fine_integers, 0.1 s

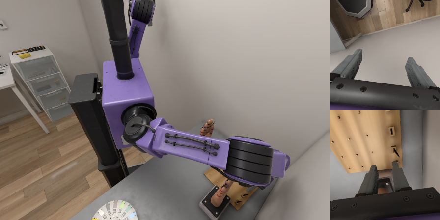R 488 -386 100, -18 3 -98, 32 -94 -9, 31. L 250 500 598, 0 0 -100, 0 100 0, 94. Base. Camera 45 -566 816, 22 72 -66, 96 -28 1
48811,-38619,9975,-30240,-5087,2641,3149,24986,49961,59763,6,31409,-2,9400,0,0,0

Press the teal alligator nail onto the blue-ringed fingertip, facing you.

49639,-40449,7857,-30375,-5084,2844,3149,24969,49985,59751,-1,31414,3,9400,3,1,3
